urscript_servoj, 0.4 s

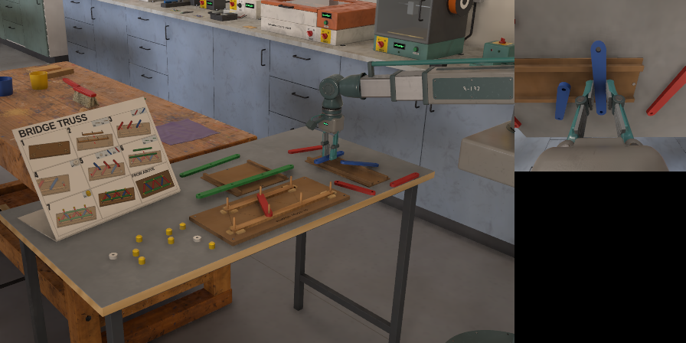R joints -19 81 78 81 0 -81 -73, 628 200 40, 0 0 -100, 100 3 0, 19. Torso joints 671. Base. Camera -704 1674 790, 70 -61 -38, -65 -76 1
servoj([-0.3356, 1.4194, 0.078, 0.081, -0.0040, -1.4211, -1.2670])
rq_move(205)
set_torso([0.671])
set_base([0.000, 0.000, 0.0000])

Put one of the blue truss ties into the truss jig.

servoj([-0.5245, 1.4884, 0.075, 0.078, -0.0028, -1.4902, -1.4556])
rq_move(255)
